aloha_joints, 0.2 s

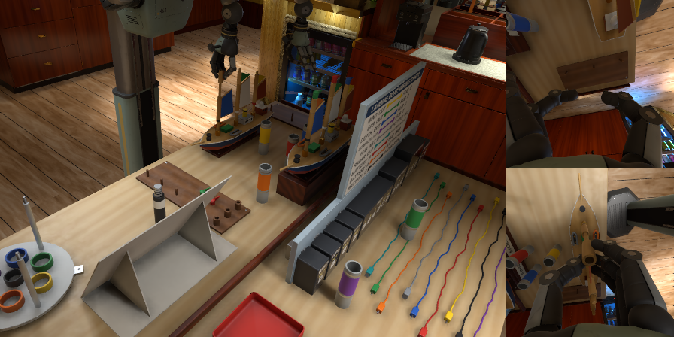R joints 119 17 -116 112 -67 25 10, 437 -64 1160, -10 -5 -99, -99 13 9, 0, tips 0 -10 144, 23 11 147, 0 7 146, -23 6 146. L joints 118 38 -129 91 -68 21 115, 581 293 1141, 0 0 -100, -91 43 0, 32, tips 0 26 129, 23 -103 129, 0 -24 131, -23 -103 129. Torso joints 902. Base. Camera 1236 -1260 1726, -38 72 -57, 86 51 7
[2.055, 0.664, -2.252, 1.589, -1.190, 0.369, 1.999, 0.25, 0.000, 0.026, 0.129, 0.023, -0.103, 0.129, 0.000, -0.024, 0.131, -0.023, -0.103, 0.129, 2.077, 0.293, -2.018, 1.961, -1.166, 0.437, 0.171, 0.00, 0.000, -0.010, 0.144, 0.023, 0.011, 0.147, 0.000, 0.007, 0.146, -0.023, 0.006, 0.146, 0.902, 0.000, 0.000, 0.000]

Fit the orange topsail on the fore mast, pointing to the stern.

[2.055, 0.664, -2.252, 1.589, -1.190, 0.369, 1.999, 0.25, 0.000, 0.026, 0.129, 0.023, -0.103, 0.129, 0.000, -0.024, 0.131, -0.023, -0.103, 0.129, 2.075, 0.292, -2.020, 1.958, -1.165, 0.435, 0.170, 0.00, 0.000, -0.002, 0.141, 0.023, 0.005, 0.145, 0.000, 0.003, 0.145, -0.023, 0.003, 0.144, 0.902, 0.000, 0.000, 0.000]
